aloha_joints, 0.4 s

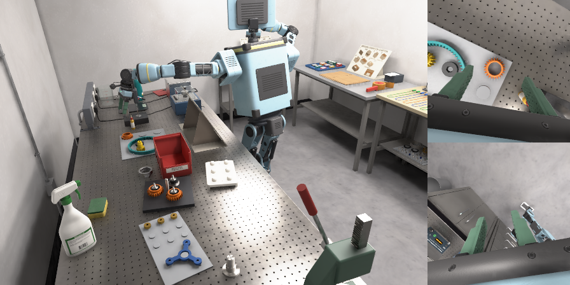R joints 130 54 -78 118 -69 108 112, 373 -253 363, 18 -1 -98, -69 -72 -12, 41. L joints 64 109 -66 58 -86 70 -138, 155 894 189, 1 34 -94, 100 -4 0, 82. Torso joints 495. Base. Camera -1607 1333 833, 76 -46 -46, -54 -84 -5
[1.125, 1.903, -1.146, 1.016, -1.508, 1.227, -2.411, 0.74, 2.274, 0.946, -1.354, 2.052, -1.203, 1.893, 1.955, 0.38, 0.495, 0.000, 0.000, 0.000]

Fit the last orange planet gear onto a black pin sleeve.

[1.123, 1.903, -1.140, 1.021, -1.512, 1.228, -2.406, 0.74, 2.270, 0.946, -1.357, 2.046, -1.209, 1.893, 1.947, 0.38, 0.495, -0.002, 0.001, 0.000]
